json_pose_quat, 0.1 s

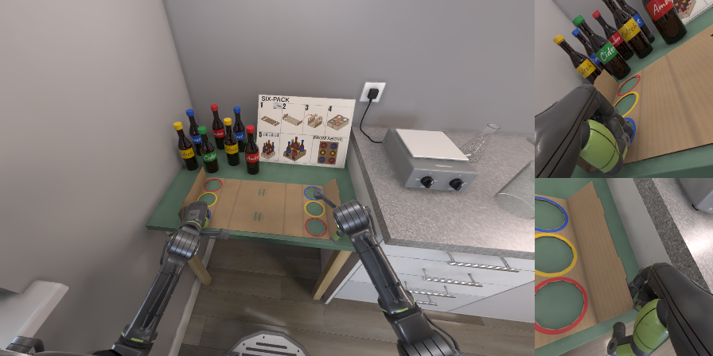R 458 -199 37, -4 10 -99, 71 -70 -9, 22, tips 16 18 106, 18 65 103, 6 44 73, -10 40 66, -22 39 59. L 491 275 11, 41 10 -91, -88 -21 -42, 0, tips 21 -44 80, 17 -46 124, 6 -43 75, -10 -40 66, -22 -39 60. Base. Head 6 45. Camera 101 8 626, 70 8 -71, 11 -99 0
{"right": {"position": [0.458, -0.199, 0.037], "rotation": [0.052, -0.922, -0.384, -0.002], "gripper": 0.022, "thumb": [0.016, 0.018, 0.106], "index": [0.018, 0.065, 0.103], "middle": [0.006, 0.044, 0.073], "ring": [-0.010, 0.040, 0.066], "little": [-0.022, 0.039, 0.059]}, "left": {"position": [0.491, 0.275, 0.011], "rotation": [0.171, -0.768, 0.603, -0.134], "gripper": 0.000, "thumb": [0.021, -0.044, 0.080], "index": [0.017, -0.046, 0.124], "middle": [0.006, -0.043, 0.075], "ring": [-0.010, -0.040, 0.066], "little": [-0.022, -0.039, 0.060]}, "base": [0.000, 0.000, 0.000], "head": [0.106, 0.784]}

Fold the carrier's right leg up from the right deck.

{"right": {"position": [0.457, -0.218, 0.022], "rotation": [0.033, -0.922, -0.386, 0.011], "gripper": 0.021, "thumb": [0.016, 0.017, 0.106], "index": [0.018, 0.065, 0.105], "middle": [0.006, 0.044, 0.074], "little": [-0.021, 0.039, 0.060]}, "left": {"position": [0.489, 0.276, 0.005], "rotation": [0.163, -0.768, 0.606, -0.130], "index": [0.021, -0.033, 0.118], "middle": [0.006, -0.043, 0.074], "little": [-0.022, -0.039, 0.059]}}
